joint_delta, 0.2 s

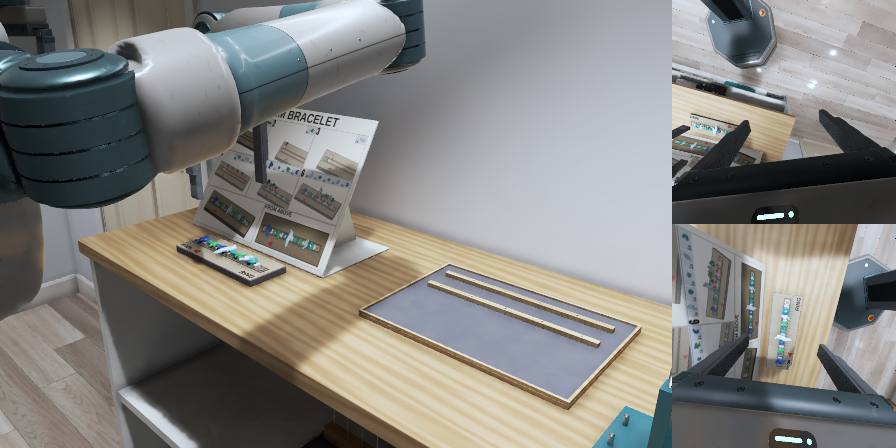R joints 100 24 -95 99 -81 88 -170, 595 -66 163, 0 0 -100, -90 43 0, 128. L joints 115 54 -90 115 -68 101 -116, 503 287 302, 0 0 -100, 0 100 0, 128. Torso joints 703. Base. Camera -302 -592 456, 88 32 -34, 34 -94 -1

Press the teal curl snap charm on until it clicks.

R492497497498492496491501 L500500500501500500501500 B500500500
